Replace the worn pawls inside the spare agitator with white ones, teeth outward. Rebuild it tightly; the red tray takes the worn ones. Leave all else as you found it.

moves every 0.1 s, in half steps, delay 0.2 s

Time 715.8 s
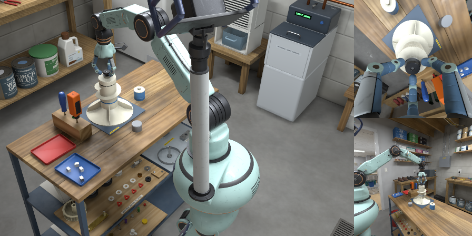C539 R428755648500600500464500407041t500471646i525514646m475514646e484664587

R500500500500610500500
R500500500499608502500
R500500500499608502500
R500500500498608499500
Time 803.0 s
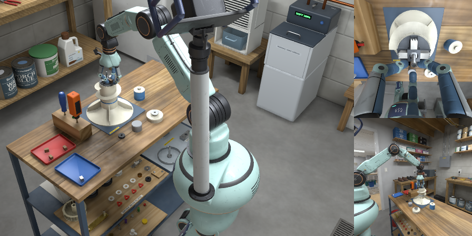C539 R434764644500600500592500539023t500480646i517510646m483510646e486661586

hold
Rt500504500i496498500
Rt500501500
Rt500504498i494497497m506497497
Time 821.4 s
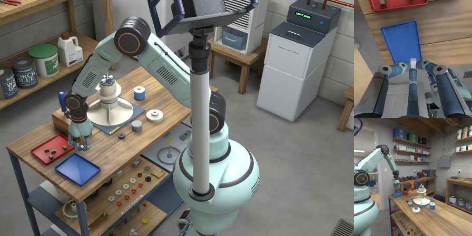C539 R416783555500600500597500525006t500487646i512507646m494504643e471654545

R520436596501494498500
R520440600500494500500
R519444602500494500500
R520450605501494498500i490488493
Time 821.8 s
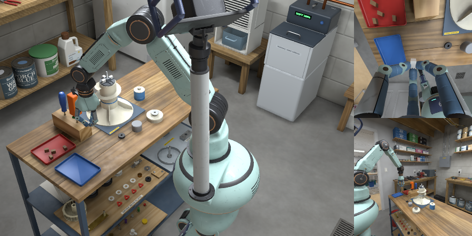C539 R421769576500600500596500528006t500487646i512507646m494504642e481647553

R520458609501494498500
R522468610503494499500
R521476612503494499500
R521480614500494500500t500508496i491489493m502499499
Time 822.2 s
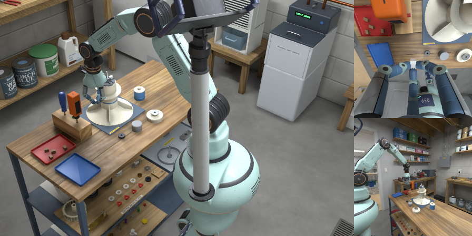C539 R425758599500600499595500533006t500487646i512507646m494504642e487646561

R522488614500496500500t500507497i492490494m500499500
R522492614503496499500t500509496i490489493m502499499
R521494607503496499500t500510495i489488492m503498498
R519498593
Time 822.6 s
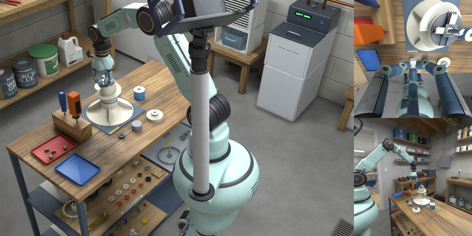C539 R430754625500600499593500536006t500487646i512506646m494504643e488650572

R513508565502498501500
R507516538
R502512516
hold
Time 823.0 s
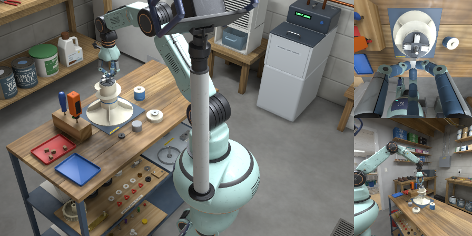C539 R434755643500600500592500538006t500487646i512506646m494504643e488657583

R500500500
hold
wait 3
R502508496506506507500
R503518493512510512500
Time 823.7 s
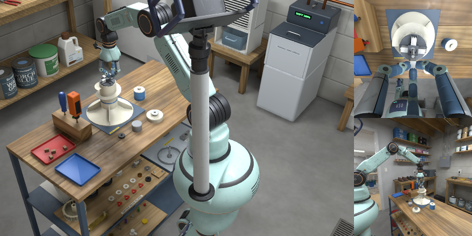C539 R434756644500600500592500538006t500487646i512506646m494504643e487658584

R502522494511508509500i489487492m502499499
R501520498
R497518501
R497518501
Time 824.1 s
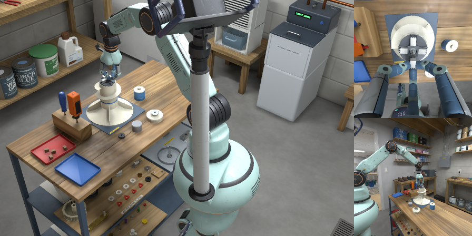C539 R434759643494600507594503534006t500487646i512506646m494504643e489655582

R499514502
R500512500
R500508500499500502500t501509496i490488492m501498499
hold
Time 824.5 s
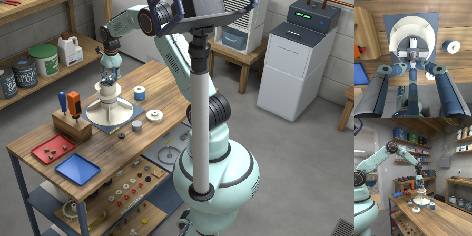C539 R434763643494600507594503534006t500487646i512506646m494504643e488656582

hold
hold
Rt501505498i495494497m501500500
Rt500501500i500500501m500501500
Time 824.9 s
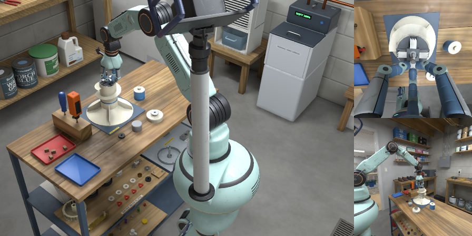C539 R434764643493600507594504534006t500487646i512506646m494503643e488657583

Rt500498500i502501500m498501500
R500502500t500496500i504502500m496502500
Rt500496499m496502500
hold
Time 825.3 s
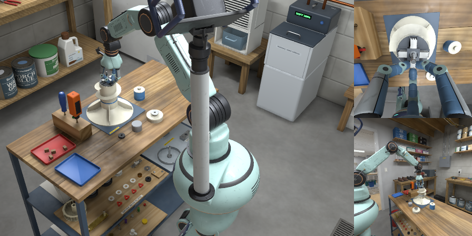C539 R434764643493600507594504534008t500485647i513507646m493504643e488656583

Rt500498500i502501500m496502501
Ri501501500m495503502
R500492500i501501500m495503503
R500476500t500499500
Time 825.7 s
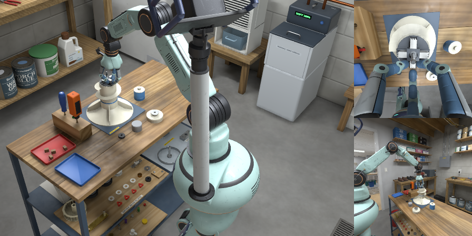C539 R434764643493600507594504534016t500481646i516508646m489506643e488657583

R509458500t500488500i511507501m487508502
R522444499500498500500t500476500i521513500m478513501
R538452497501474498500t500467500i530518500m470518500
R551480498499434497500t500472500i526515500m474516500
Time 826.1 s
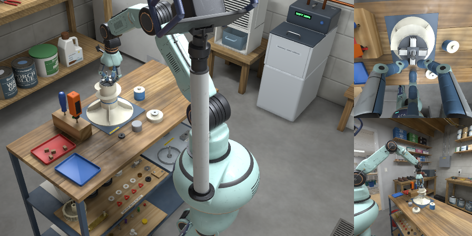C539 R434759643493600507594504534026t500478646i519510646m482510646e490654581

R555506498497408497500
R553518499499398497500
R551522498500394496500
R549526497500394496500t500499500
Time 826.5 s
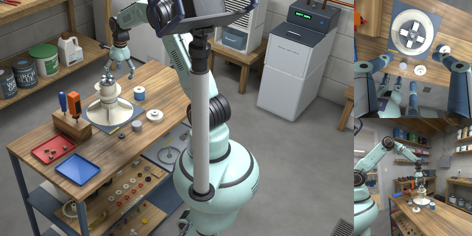C539 R445754642492600503572503570096t500443647i548528647m452528647e496649580

R549528497500396496500m499500500
R548530499502394496500
R548534499503394497500
R549536497503394497500
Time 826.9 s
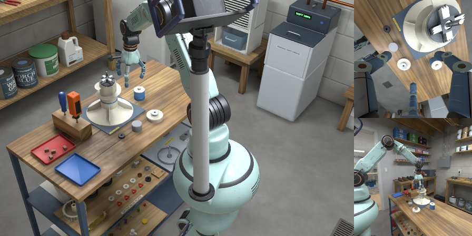C539 R456759642495600498499502600101t500441647i551529647m450530647e499649582

R547538496503396497500
R547540496503396497500
R545542498503396499500
R540542498503396499500
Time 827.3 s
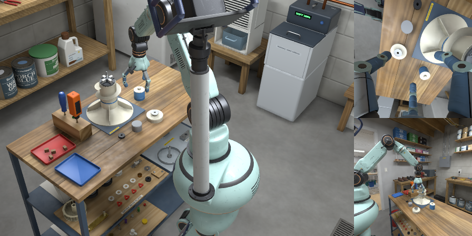C539 R467767641498600497427501568101t500441647i551529647m449529647e501649584

R538548497504402500500
R537554496504414502500
R531560498502438501500
R527562499501472498500
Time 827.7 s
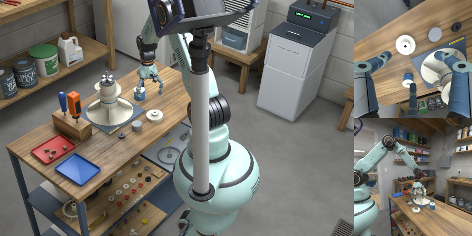C539 R476777641500600499400500497101t500441647i551529647m449529647e503651587

R520562500
R513562499500500500500
R509556500
R504546500
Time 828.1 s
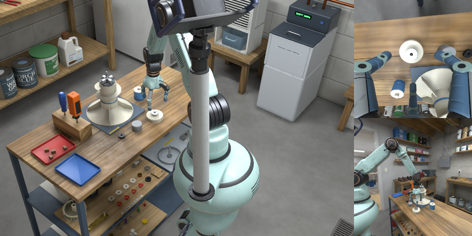C539 R482791640500600500405500469101t500441647i551529647m449529647e502657594

R502530501
hold
hold
hold
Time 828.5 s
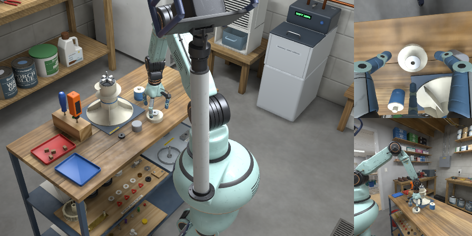C539 R484801640500600499405500469101t500441647i551529647m449529647e500663599

hold
hold
R500512500
R500524500
R500534500
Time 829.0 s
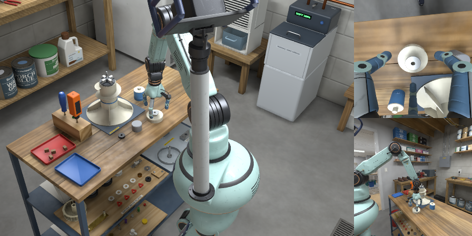C539 R484801640500600500405500470101t500441647i551529647m449529647e500663599

R500540500t500504500i497498500m503498500
R500532500t500506500i493496500m507496500
R500522500t500503500i497499500m503498500
R499512502t500506500i492495500m508495500
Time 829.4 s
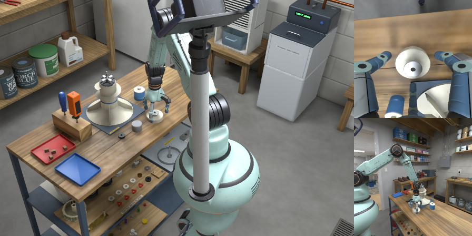C539 R484808640500600499405500469100t500442647i551529647m450529647e499668602

Rt500499500i501501500m499501500
hold
Rt500502500i496498500m504498500
Rt500511500i491495500m509494500
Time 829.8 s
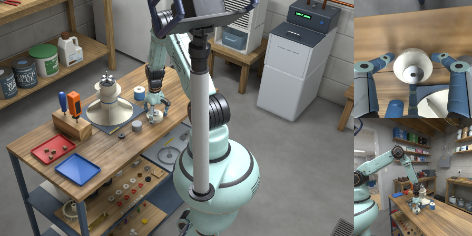C539 R484811641500600500405500470086t500448647i544525647m456525647e498671603

hold
Rt500505500i496497500m504497500
Rt500503499i494496499m506497499
Rt500512497i484490496m516491496
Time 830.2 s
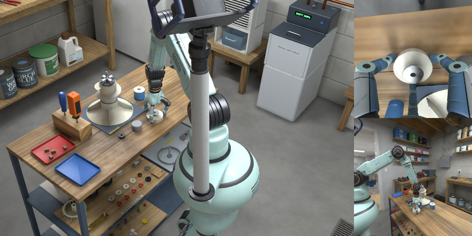C539 R484811641500600500405500470078t500452647i541524647m459523647e498670603

Rt500520495i474485492m526485492
Rt500521496i473485492m527485492
Rm526485492
Rt500520496
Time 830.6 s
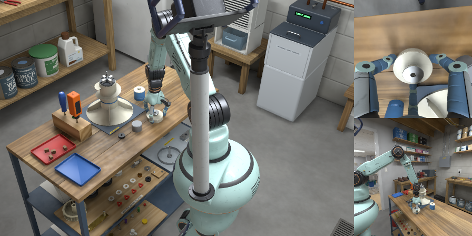C539 R484811641500600500405500470075t500454646i540522646m461523646e498671603

hold
Ri473486492
hold
R500496500
R498484499
R494466499
R481442503
R467420505
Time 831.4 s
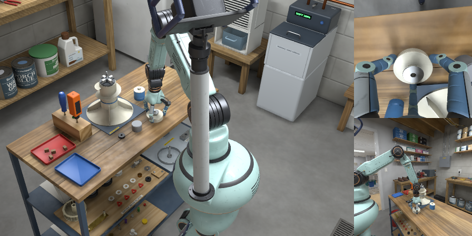C539 R484810640500600500405500470075t500454646i540523646m461523646e498669603

R456406505
R452400505
R449398506
R448396508
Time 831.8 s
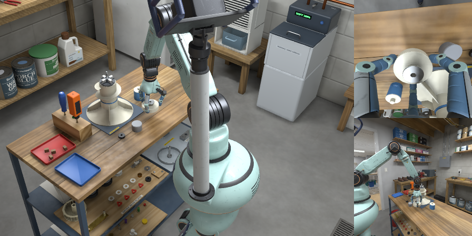C539 R477793641500600500405500470075t500454646i540523646m461523646e499660595

R447398507
R442402508
R432406510
R425414511
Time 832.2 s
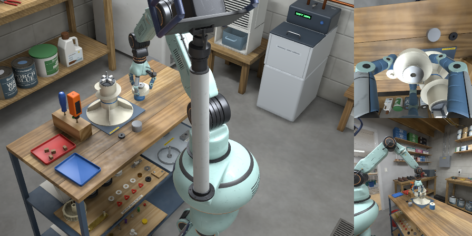C539 R465770643500600500405500470075t500454646i540523646m461523646e499651585

R414432513
R402448514
R402470514
R409488513
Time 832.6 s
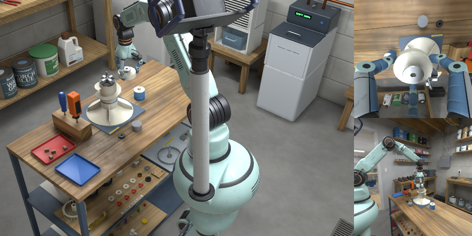C539 R449751645500600500405500470075t500454646i540523646m461523646e496651582

R435504509
R463514506
R483510504
hold
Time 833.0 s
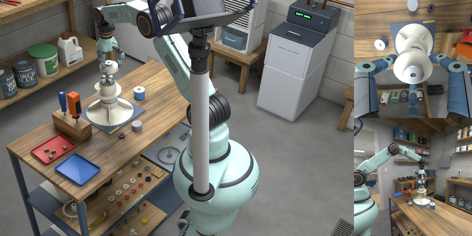C539 R430748648501600500405501470075t500454646i540523646m461523646e486661586

hold
Ri473487492m525484492
hold
hold
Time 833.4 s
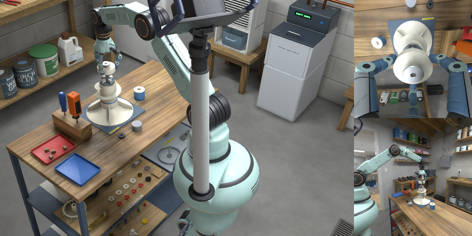C539 R428749648500600500405500470075t500454646i540523646m461523646e485663587

hold
R502510501
R502520501
R500526500
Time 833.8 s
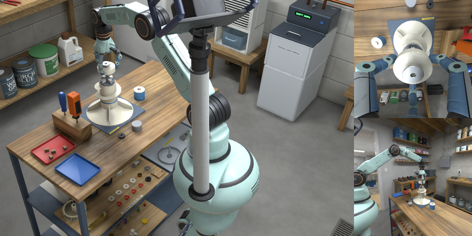C539 R428750648500600500405500470075t500454646i539523646m461522646e485663587

R497528501
R500532500
R500534500
R500532500
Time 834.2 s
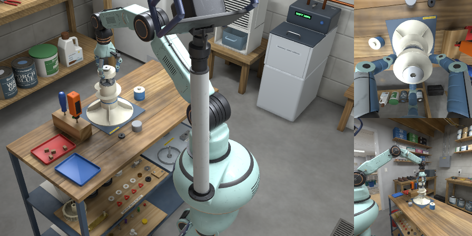C539 R428756649500600500405500470075t500454646i539523646m461522646e484664588

R500530500
R500524500
R500518500
R500508500
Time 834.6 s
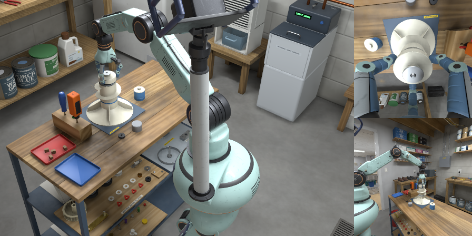C539 R428763649500600500405500470075t500454646i539523646m461522646e483667589

hold
R500502500
hold
Rt500515497i480490495m520489495
Rt500505499i493496499m507496499
Rt500499500i501500500m499500500
Rt500497500i503502500m497501500
Rt500495500i504502500m496502500
Rt500487500i511507500m489507500
Rt500490500i510505500
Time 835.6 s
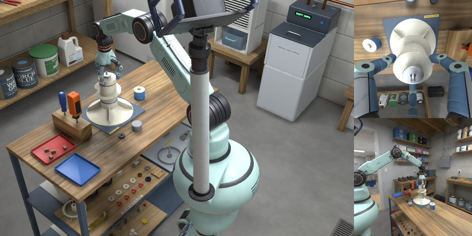C539 R428764648500600500405500470079t500452646i541524646m459523646e482668589

Ri507504500m493504500
Rt500499500i502501500m498501500
hold
R500498500
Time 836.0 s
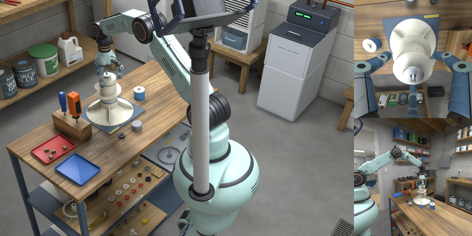C539 R428765648500600500405500470102t500441646i551530646m449529646e482668589

R500486500
R500470500
R500458500
R501454498
R502452494500498500500
